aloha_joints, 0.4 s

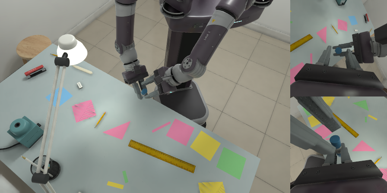R joints 61 17 75 81 92 39 7, 329 -387 181, 62 19 -76, 35 -93 5, 18. L joints -51 63 21 47 -118 -41 -76, 346 -370 241, -22 -65 -73, -94 -5 32, 47. Torso joints 829. Camera 784 -468 895, -53 11 -84, 20 98 0
[-0.890, 1.104, 0.359, 0.825, -2.056, -0.714, -1.323, 0.50, 1.072, 0.288, 1.301, 1.422, 1.609, 0.686, 0.129, 0.19, 0.829]

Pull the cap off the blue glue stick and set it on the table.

[-0.906, 1.159, 0.331, 0.787, -2.066, -0.706, -1.289, 0.50, 1.072, 0.288, 1.301, 1.422, 1.609, 0.687, 0.129, 0.00, 0.829]
